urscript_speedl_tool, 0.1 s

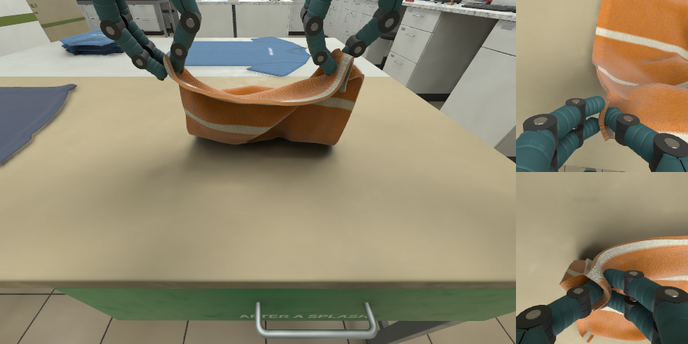R 96 64 275, 0 98 19, -100 0 -1, 0, tips 0 -7 145, 12 9 146, -12 9 146. L -111 65 270, 0 98 19, 100 -2 8, 0, tips 0 10 147, 12 -5 148, -12 -8 149. Base. Head 0 43. Camera 439, 0 68 73, 100 0 0

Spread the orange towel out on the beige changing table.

speedl(in_tool([0.102, -0.001, 0.063, 0.00, 0.15, -0.01]), a=5) # right
rq_move(255) # right
set_thumb([0.000, 0.000, 0.000]) # right
set_index([0.000, 0.000, 0.000]) # right
set_middle([0.000, 0.000, 0.000]) # right
speedl(in_tool([-0.105, -0.014, 0.062, 0.01, -0.15, 0.04]), a=5) # left
rq_move(255) # left
set_thumb([0.000, 0.000, 0.000]) # left
set_index([0.000, 0.000, 0.000]) # left
set_middle([0.000, 0.000, 0.000]) # left
set_base([0.000, 0.000, 0.00])
set_head([0.00, 0.00])
